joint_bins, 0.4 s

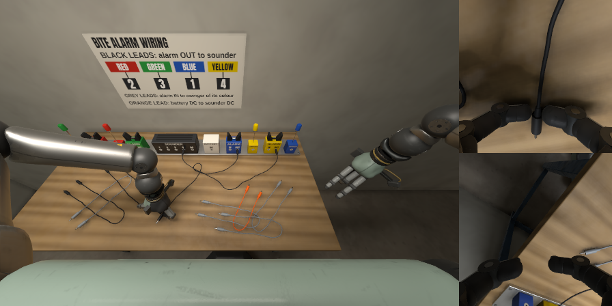R joints 120 85 -126 112 -75 5 -13, 426 -449 128, 9 15 -98, -64 77 6, 25, tips 0 -22 129, 23 102 129, 0 20 131, -23 103 129. L joints 94 48 -129 126 -67 -13 -131, 325 277 1, -13 12 -98, -43 -90 -5, 9, tips 0 16 128, 23 -99 132, 0 -11 130, -23 -103 129. Torso joints 791. Base. Head 0 52. Camera 129 -1 661, 62 0 -79, 0 -100 0

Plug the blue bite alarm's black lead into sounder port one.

128 128 128 128 128 128 128 50 128 128 128 128 128 128 128 128 128 128 128 128 128 128 128 128 128 128 128 0 128 125 128 128 128 128 128 133 128 128 128 128 128 128 128 128 128 128
